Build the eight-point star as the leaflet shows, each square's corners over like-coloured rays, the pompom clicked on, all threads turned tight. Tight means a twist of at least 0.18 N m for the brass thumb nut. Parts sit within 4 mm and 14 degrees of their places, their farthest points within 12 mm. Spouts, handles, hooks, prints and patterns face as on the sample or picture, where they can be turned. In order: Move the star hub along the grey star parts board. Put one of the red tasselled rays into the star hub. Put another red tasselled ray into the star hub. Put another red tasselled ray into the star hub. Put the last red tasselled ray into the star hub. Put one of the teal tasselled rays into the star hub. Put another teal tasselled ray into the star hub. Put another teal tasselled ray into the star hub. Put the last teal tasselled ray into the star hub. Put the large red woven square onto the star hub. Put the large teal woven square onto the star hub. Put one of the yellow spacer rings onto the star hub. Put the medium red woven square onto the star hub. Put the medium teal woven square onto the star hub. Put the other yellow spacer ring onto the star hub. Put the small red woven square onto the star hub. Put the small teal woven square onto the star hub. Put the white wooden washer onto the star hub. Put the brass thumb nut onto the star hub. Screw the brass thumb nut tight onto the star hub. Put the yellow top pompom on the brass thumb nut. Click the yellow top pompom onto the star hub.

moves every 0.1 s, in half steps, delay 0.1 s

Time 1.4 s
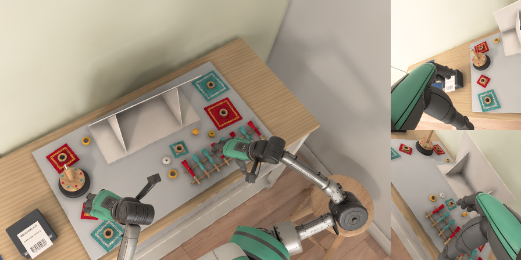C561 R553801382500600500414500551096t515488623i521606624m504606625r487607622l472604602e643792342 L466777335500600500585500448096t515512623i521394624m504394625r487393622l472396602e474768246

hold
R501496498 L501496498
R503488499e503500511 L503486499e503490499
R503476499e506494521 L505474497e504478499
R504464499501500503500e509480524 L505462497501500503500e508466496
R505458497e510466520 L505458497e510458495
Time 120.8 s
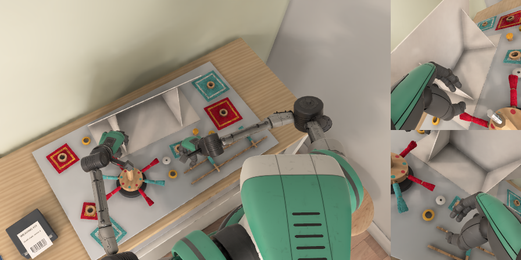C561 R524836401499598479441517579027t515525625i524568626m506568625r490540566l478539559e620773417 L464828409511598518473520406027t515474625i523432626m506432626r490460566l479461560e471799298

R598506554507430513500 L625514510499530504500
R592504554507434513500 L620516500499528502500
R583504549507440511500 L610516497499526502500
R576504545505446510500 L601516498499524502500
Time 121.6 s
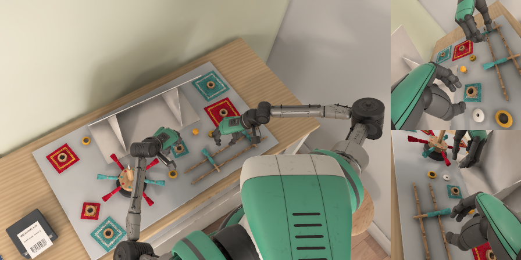C561 R558838421498599489400499509027t515525625i524568626m506568625r490540566l478539559e657758406 L509834412511599512439516422027t515474625i523432626m506432626r490460566l479461560e481804307

R580504544505440512500 L606516498499524504500
R582502547507438513500 L614518498497526501500
R582502547507440513500 L618518499497528503500
R567514540505450510500e489500509 L601526498499524504500
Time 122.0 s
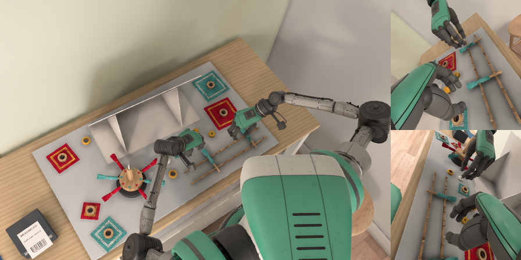C561 R573839430494600492405492469028t515525625i524568626m506568625r490540566l478539559e661757403 L530837411510599509427514434027t515474625i523432626m506432626r490460566l479461560e487806313

R548528528502464507500e481508515 L576534499499518502500
R525530514503478503500 L542536499500510500500
R510528503 L520532498
R502516501 L505520497500502500500
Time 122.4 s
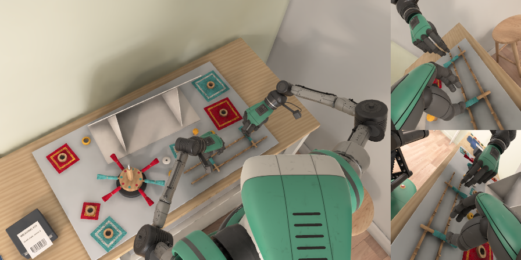C561 R584843436490599493417488445028t515525625i524568626m506568625r490540566l478539559e658759405 L546844411509599507418511444027t515474625i523432626m506432626r490460566l479461560e494807318

hold
R500500500500498500500
hold
hold
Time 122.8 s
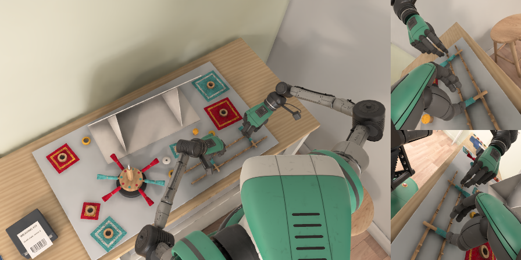C561 R584845437490599493418488444028t515525625i524568626m506568625r490540566l478539559e658760406 L547846411509599506417511445027t515474625i523432626m506432626r490460566l479461560e495808318

hold
hold
Re504514493
hold
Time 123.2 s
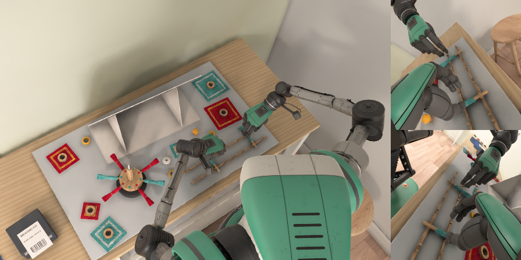C561 R584845437490599493418488443028t515525625i524568626m506568625r490540566l478539559e657760406 L547846411509599506417511445027t515474625i523432626m506432626r490460566l479461560e495808318

R501502498e505520491
Re505522491
Re506524489
Re506520489
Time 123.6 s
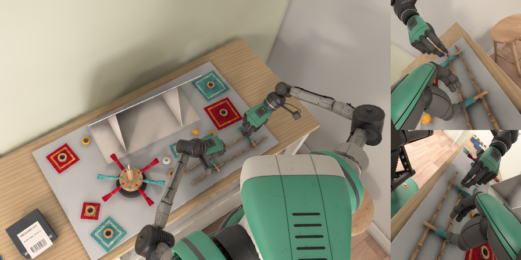C561 R584845437490599493419488443028t515525625i524568626m506568625r490540566l478539559e658764404 L547846411510599506418511445027t515474625i523432626m506432626r490460566l479461560e495808318

Re503520490
Re504524489
Re502526488
R501500498
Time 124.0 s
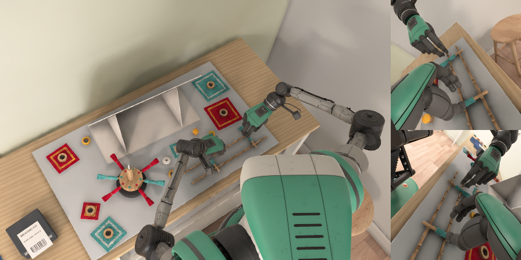C561 R584845437490599493419488443028t515525625i524568626m506568625r490540566l478539559e659768402 L547846411509599506418511445027t515474625i523432626m506432626r490460566l479461560e495808318

hold
Re501508498 L500500500
R500500500
R500500500498502499500
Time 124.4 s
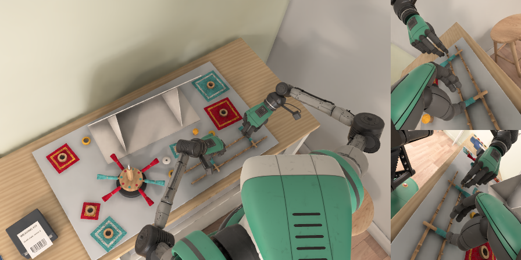C561 R584845437490599493418488443028t515525625i524568626m506568625r490540566l478539559e660770401 L547846411510599506418511445027t515474625i523432626m506432626r490460566l479461560e495808318

R500498500
R500506500500500500500 L500506500
R502520501 L500518500501500498500
R504534501500500500500 L500532500
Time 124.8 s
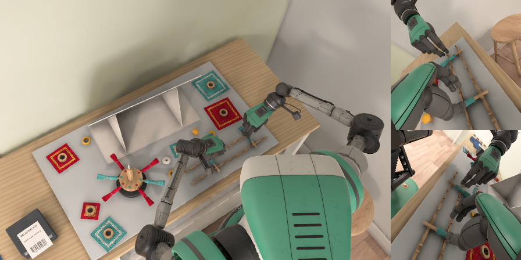C561 R584846437490599493418488444028t515525625i524568626m506568625r490540566l478539559e659771400 L547847411510599507418512445027t515474625i523432626m506432626r490460566l479461560e495808318

R504546501 L499542502
R502548501t500507500i500494500m500495500 L499542502t500494500i500506500m500506500
R501540498 L500536500
R501526498t500507500i500494500m500495500 L501524498502500501500t500494500i500506500m500506500
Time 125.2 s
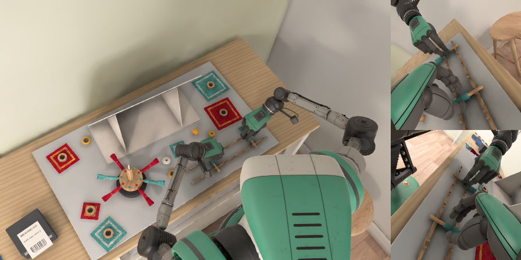C561 R585854437490599493418488444025t515527625i524566626m506567626r490540566l478539559e657776400 L547854411510599507418512445025t515473625i523433626m506433626r490460566l479461560e496809317

Rt500506500i500494500m500495500 L501512498t500495500i500506500m500506500
Rt500505500i500494500m500495500 Lt500495500i500506500m500506500
Rt500506500i500494500m500495500 Lt500500499i500507500m500506500
Rt500501499i500499499m500494499 Lt500501499m500501499
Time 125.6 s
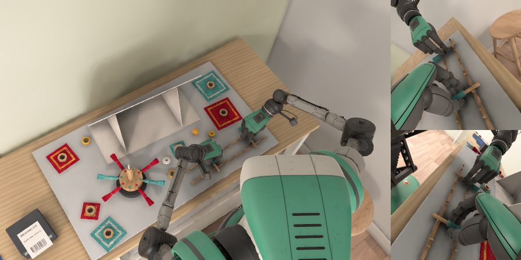C561 R585857437490599493418488444010t515534625i524559626m506560626r490540566l478539559e656777400 L547857411510599507418513445011t515467625i523442626m506442626r490460566l479461560e497809317

Rt501508497i499495498m500497498r500500499 Lt501491497i500504498m500503497r500500499l500500499
Rt502515495i498492497m500495497r500500497l501501498 Lt502482495i499505497m500505497r500500497l501500498
Rt502521492i498490496m500493496 Lt502478493i498507496m500507497l501500497
Rt502520493r500500497l501501497 Lt502481494i498509497m499508497r500500497
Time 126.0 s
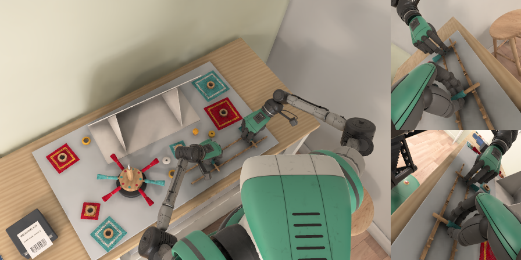C561 R585857437490599493418488444008t515535625i524558626m506559625r490540564l479539558e656777400 L547857411510599507418512445008t515466624i524443626m507443625r490460564l479461558e497809317

R500492500t502519493r500500497 L502492501r500500497l501500497
R500480500i498490497r500500497l500500498 L502478501r500500497
R496458501r500500497l500500498 L498458499500498500500r500500497l500500498
R490438499500502500500 L494436494498494499500r500500497l500500498
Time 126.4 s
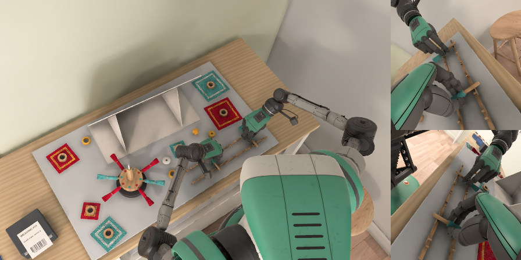C561 R585855437490599493418488444008t515536624i524558626m507559625r490540561l479540555e657776400 L547855411510599507418512445008t515465624i524443626m506443625r491460561l480461555e497809317

R472436495500506500500r500501497l500501498 L479432479494480498500
R447452490499510502500 L460444460490462497500i498510496r500499498l500499498
R416474482499514504500r500501498l500501498 L445462443489444496500
R391490479499518504500e469524513 L434472431487432496500
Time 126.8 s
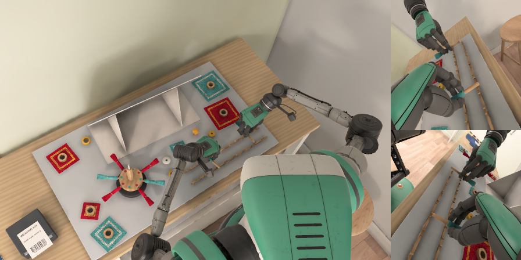C561 R577844436489599493415487448008t515536624i524558626m507559625r490541558l478541553e659772401 L542843406510599505430511430008t515466624i524443626m506443625r491460558l479460552e492809312

R378496474499520504500r500501498l500501498e457530516 L427478427483426495500i498509496r499499499l500499499
R374496475501522504500 L423480425482424497500e498512407
R372498474501522504500 L422482427482424497500
R374498475501524504500r499501499 L422486429482424497500r500499499l500499499
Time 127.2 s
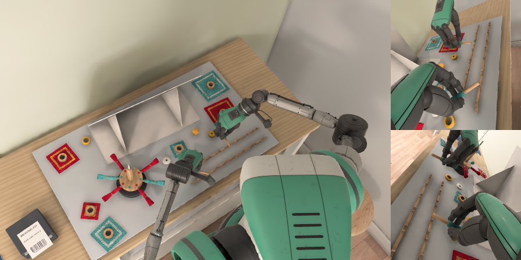C561 R553843431486599494409485461008t515536624i524558626m507559625r490542556l478542551e650778404 L527838391512599500474503403008t515466624i523443625m506443625r490459557l478459551e488812292

R374498475501524504500 L417490432482424497500
R372498474501522504500 L413494437482424497500
R372498474501522504500 L410500440480424496500
R374498475501522504500 L409504444480424496500
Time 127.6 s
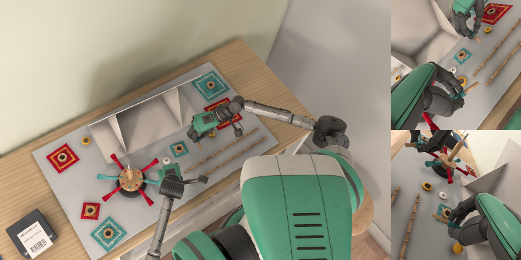C561 R527843426483598496405483475008t515536624i524558626m507559625r490543555l478542551e636786406 L510836377517598496527492404008t515466624i523443625m506443625r490458556l478458551e490813278

R374498475501524504500e410518507 L405508447480424496500
R374498475501524504500 L404512451482424497500
R374498475501524503500 L401516456482424497500
R374498475501522503500 L398520458480424498500
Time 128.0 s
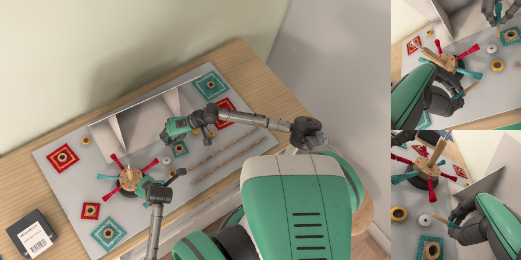C561 R501842421480598498402480491008t515536624i524558626m507559625r490543555l478542551e618790408 L491837367523597496571480433008t515466624i523443625m506443625r490458556l478458551e492813272

R378500474501522504500 L400520458480426496500
R390502476503520505500 L408520461482430497500
R413512477503516503500 L427526473486442498500
R443526476501510503500 L452538491490462499500
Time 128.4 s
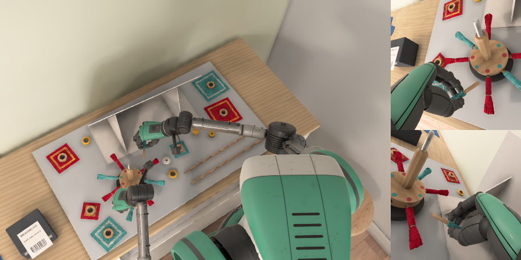C561 R477842416478598501403478505008t515536624i524558626m507559625r490543555l478542551e597793404 L471841359528596497593472478008t515466624i523443625m506443625r490458556l478458551e494815274

R471538478500506500500 L475544505494480500500
R490540484 L492538512
R499528489502502501500 L501526511
L503512505500500500500
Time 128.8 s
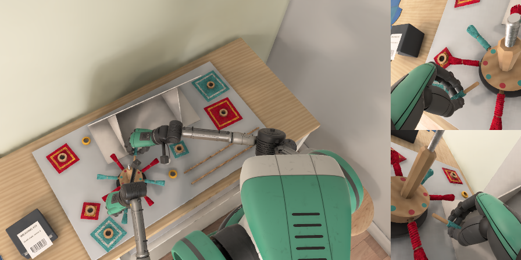C561 R471849412478598501403478508008t515536624i524558626m507559625r490543555l478542551e588795398 L467849360529596497595471492008t515466624i523443625m506443625r490458556l478458551e495816278

R501502498
Rt503518493r500501500 L500500500
hold
R499500496498500499500 L501502504496502501500
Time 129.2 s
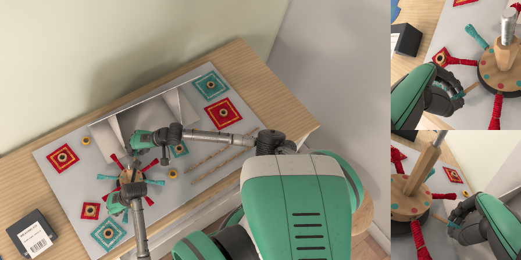C561 R471849412477597502403477509008t515536624i524558626m507559625r490543556l478542551e588796398 L467850360529596498595471492008t515466624i523443625m506443625r490458556l478458551e496816278

R499498489496504501500 L499500510489504501500
R498496485496504501500 L499500516487504500500
R499498483496504501500 L499498516
R498498485 L502498515
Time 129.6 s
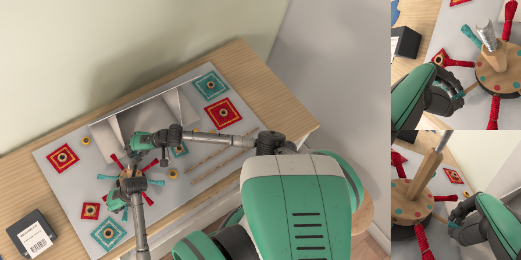C561 R471849410477597500403477511008t515536624i524558626m507559625r490543556l478542551e588796397 L467850362529595492595471492008t515466624i523443625m506443625r490458556l478458551e494816282

R498498485 L503500511
R499498489 L501500509
hold
R500502494 L501498503500500500500
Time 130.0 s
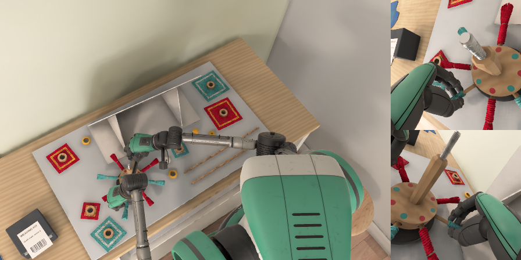C561 R471849408477597500403477512008t514536624i524558626m507559625r490543556l478542551e589797396 L467850364529595491595471492008t514465624i523443625m506443625r490458556l478458551e494816285

hold
R500500494
Rt505527489i497485494m499488494r500500501 Lt503473489i498514494m500513493l500500501
R499500496t507536482i496480491m498483491 Lt505464483i497519492m499517491r500499500
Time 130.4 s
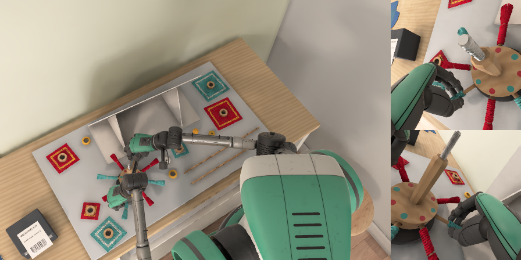C561 R471849408477597500403477512008t514536624i524558626m507559625r490543556l478542551e589797396 L467850364529595490595471492008t514465624i523443625m506443625r490458556l478458551e494816285

R500500494 L501500503t505464482
R500500492t507537481m500483491 L503500505t505464482m500518491
R501500490t509537481i490485493r500500499 L503500509i491519491m503518490l501500499
R500500487 L503498511
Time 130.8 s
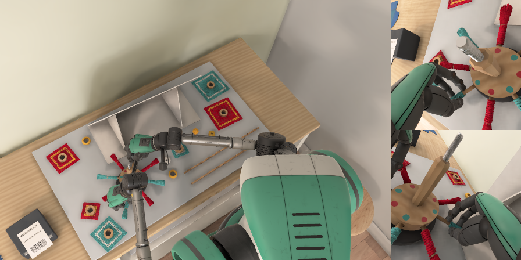C561 R471849407477597500403477512004t513537624i529553624m502558625r490543556l478542551e589797396 L467850365529595490595471492007t513465624i530444625m501443625r490457556l478458551e494816285

R500500487t503518491i495492497m502493497 L504498514t507464481i489520490
R500500487t504516491i497488495m501493497 L503498516t508464481i489521489m496516491
R500500487t500486507i501503502m502506505r500497510l501497509 L505498516
R500500492t500489506i500499501m501502504 Lt510465482i496520491m495517491
